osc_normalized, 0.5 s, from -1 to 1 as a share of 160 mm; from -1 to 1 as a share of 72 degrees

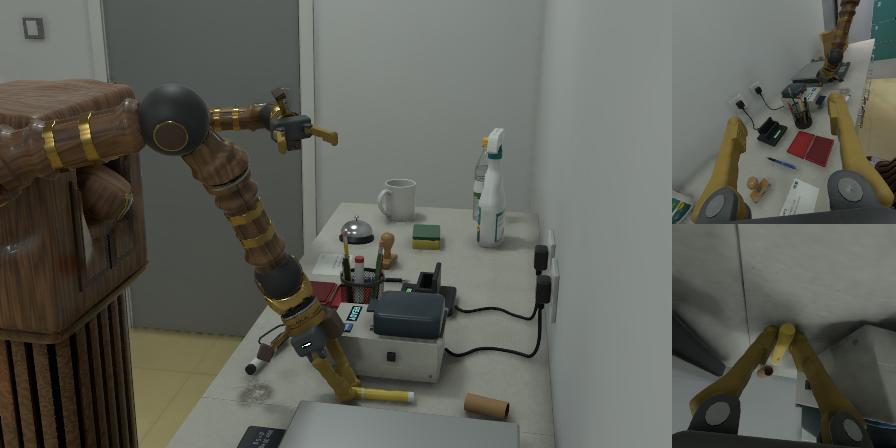R 556 -54 17, 51 0 -86, 0 100 0, 15. L 367 463 286, 57 -81 -8, -82 -57 -6, 100. Camera 776 -1144 655, -20 93 -32, 98 21 -1

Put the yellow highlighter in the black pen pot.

[-0.003, 0.079, 0.466, 0.099, -0.004, -0.092, 1.00, 0.000, 0.000, 0.000, 0.000, 0.000, 0.000, -1.00]
